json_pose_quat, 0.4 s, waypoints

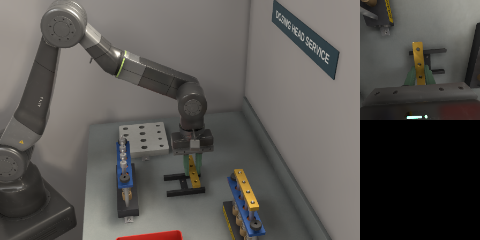R 426 -375 55, 0 0 -100, -83 56 0, 21. Camera -255 -1082 809, 58 64 -51, 73 -68 -2
{"arm": {"position": [0.426, -0.375, 0.055], "rotation": [0.002, -0.469, 0.883, -0.002], "gripper": 0.021}}

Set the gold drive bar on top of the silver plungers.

{"arm": {"position": [0.329, -0.310, 0.162], "rotation": [0.002, -0.469, 0.883, 0.002], "gripper": 0.000}}
